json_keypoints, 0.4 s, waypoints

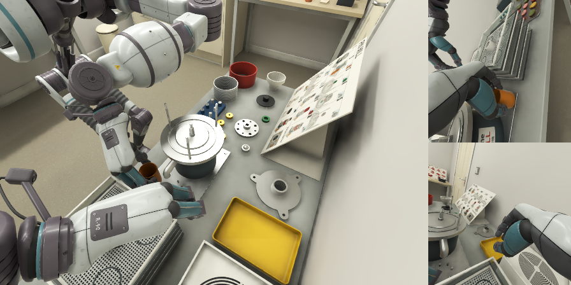R 857 -357 180, 15 46 -88, 69 58 43, 15, tips 21 40 153, 30 75 154, 6 75 154. L 677 -292 66, 26 26 -93, -71 71 0, 42, tips 22 -27 153, 30 -89 154, 6 -90 154. Base. Camera 978 -442 540, -31 55 -77, 86 50 1
{"right": {"points": [838.8, -412.0, 285.1, 844.8, -367.0, 172.7, 868.9, -346.7, 187.5], "thumb": [21.4, 40.2, 153.4], "index": [29.7, 75.5, 154.2], "middle": [6.0, 75.4, 154.1]}, "left": {"points": [645.4, -322.7, 177.1, 654.8, -269.5, 65.5, 698.7, -313.7, 65.5], "thumb": [21.8, -27.0, 153.3], "index": [30.2, -89.3, 154.3], "middle": [5.7, -90.0, 154.4]}, "base": [0.0, 0.0, 0.000]}

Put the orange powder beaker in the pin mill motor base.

{"right": {"points": [838.7, -412.4, 285.0, 844.7, -367.3, 172.6, 868.8, -347.0, 187.4], "thumb": [21.6, 40.3, 153.4], "index": [29.7, 75.5, 153.9], "middle": [6.0, 75.6, 154.4]}, "left": {"points": [657.4, -320.8, 174.5, 672.4, -272.9, 62.9, 706.1, -307.0, 63.1], "thumb": [22.6, -41.2, 150.3], "index": [29.8, -80.6, 152.6], "middle": [5.9, -85.2, 153.3]}, "base": [0.0, -0.2, 0.000]}
